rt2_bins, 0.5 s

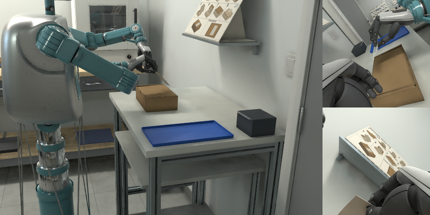R 506 64 1100, 85 -1 -53, 53 -7 85, 0, tips 15 40 123, 21 50 125, 4 53 124. L 505 259 1080, -10 -17 -98, -36 93 -12, 31, tips 15 -24 125, 21 -69 125, 4 -70 126. Base. Camera 42 -1544 1442, 29 91 -30, 96 -30 1

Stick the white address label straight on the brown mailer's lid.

0 114 128 98 142 126 125 255 128 128 128 128 128 128 128 128 128 164 51 112 175 121 74 175 128 128 128 128 128 128 128 128 128 128 128 128
